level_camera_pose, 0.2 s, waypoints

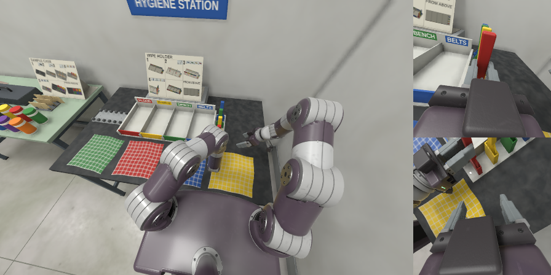R 211 673 456, -49 82 31, 55 1 83, 79. L 75 695 525, 16 1 99, 99 -1 -16, 23. Base. Camera 805, 0 82 58, 100 0 0
R553668364451582531555501583079 L519674381516501599599499484023 B500500500

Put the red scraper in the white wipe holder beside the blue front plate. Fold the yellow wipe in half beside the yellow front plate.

L519674381516501599599499484026 B499500499
